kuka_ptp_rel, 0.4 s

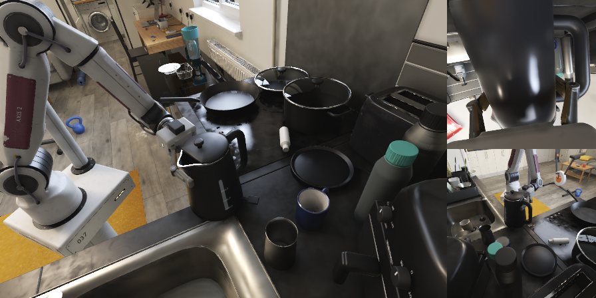R joints -46 26 129 76 -73 -24, 534 164 145, 90 -40 -17, 41 91 0, 128. Camera 765 -194 564, -36 67 -65, 92 38 -12

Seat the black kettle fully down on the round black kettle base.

PTP_REL {A1 0.07, A2 -2.52, A3 -1.58, A4 1.19, A5 0.98, A6 -4.17}
GRIP(118.8)
